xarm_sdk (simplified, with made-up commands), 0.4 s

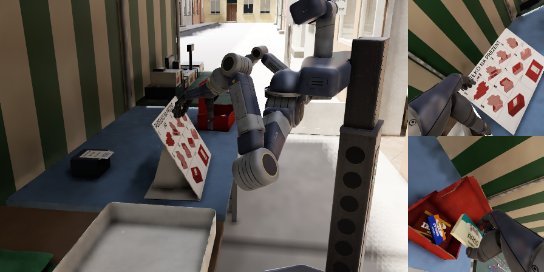R 618 -497 1035, 28 -36 -89, 94 29 18, 32, tips 15 15 125, 15 80 126, 7 45 63, -10 43 56, -22 42 51. L 332 329 1074, 21 0 -98, -98 5 -21, 96, tips 15 11 123, 21 -104 125, 4 -105 126, -12 -105 122, -28 -104 102. Base. Camera -288 1302 1398, 49 -81 -31, -86 -51 -1
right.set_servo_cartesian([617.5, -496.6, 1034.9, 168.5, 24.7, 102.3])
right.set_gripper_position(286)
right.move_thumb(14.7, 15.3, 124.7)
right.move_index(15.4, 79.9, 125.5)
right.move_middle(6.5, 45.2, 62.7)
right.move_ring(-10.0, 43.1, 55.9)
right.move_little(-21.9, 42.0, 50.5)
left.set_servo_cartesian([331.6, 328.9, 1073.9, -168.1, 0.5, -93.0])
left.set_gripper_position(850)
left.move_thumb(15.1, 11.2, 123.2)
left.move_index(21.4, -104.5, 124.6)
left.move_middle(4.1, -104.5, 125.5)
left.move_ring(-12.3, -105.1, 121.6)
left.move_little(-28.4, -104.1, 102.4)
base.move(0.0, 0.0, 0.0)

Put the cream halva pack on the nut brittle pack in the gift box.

right.set_servo_cartesian([657.4, -479.2, 949.9, 176.6, 22.6, 105.5])
right.set_gripper_position(153)
right.move_thumb(15.1, 27.4, 123.4)
right.move_index(16.2, 69.2, 124.2)
right.move_middle(6.5, 44.9, 62.6)
right.move_ring(-10.1, 43.0, 55.8)
right.move_little(-21.3, 41.5, 50.9)
left.set_servo_cartesian([331.6, 329.2, 1073.8, -168.1, 0.4, -93.0])
left.move_thumb(15.0, 11.2, 123.2)
left.move_index(21.4, -104.6, 124.3)
left.move_middle(4.1, -104.3, 125.5)
left.move_ring(-12.3, -105.3, 121.6)
left.move_little(-28.5, -104.2, 102.5)
